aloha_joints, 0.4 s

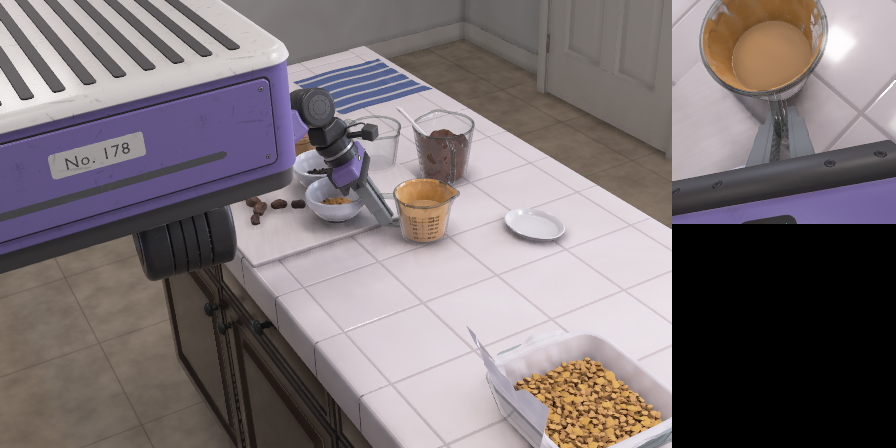R joints -84 61 67 82 103 85 45, 805 366 40, 41 -28 -87, -57 -82 0, 11. Torso joints 470. Camera 32 -1047 996, 37 77 -51, 88 -46 -7
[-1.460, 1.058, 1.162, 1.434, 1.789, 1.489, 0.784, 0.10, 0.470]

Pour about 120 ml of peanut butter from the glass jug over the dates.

[-1.451, 1.119, 1.104, 1.481, 1.745, 1.556, 0.718, 0.00, 0.470]
